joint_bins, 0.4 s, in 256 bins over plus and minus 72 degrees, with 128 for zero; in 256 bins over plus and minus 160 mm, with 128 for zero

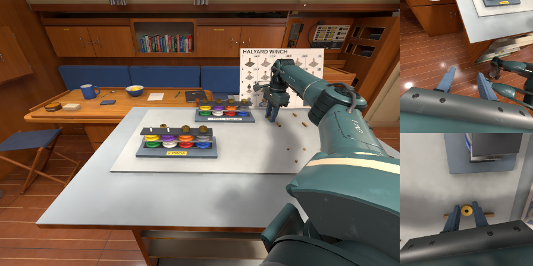R joints 93 72 -84 36 -97 96 -95, 393 -710 25, 0 0 -100, 86 -51 0, 29. L joints 128 77 -106 108 -55 78 -35, 419 279 172, 22 -54 -81, -93 -37 0, 50. Torso joints 252. Base. Head -40 33. Camera 97 -57 369, 64 -54 -55, -64 -77 0

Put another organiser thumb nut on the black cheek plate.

129 129 128 132 127 130 130 1 128 128 128 128 128 128 128 116 128 128 128 128 128 128
